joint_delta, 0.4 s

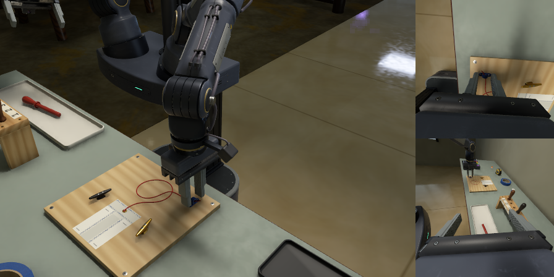R joints -7 5 0 122 59 43 57, 405 -35 243, 30 83 -47, 95 -22 22, 110. L joints 50 38 19 69 -32 64 -115, 454 567 33, 0 2 -100, 100 -2 0, 28. Torso joints 445. Camera 876 989 590, -61 -55 -57, -67 74 0

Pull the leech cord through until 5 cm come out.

L515527503450515523474500
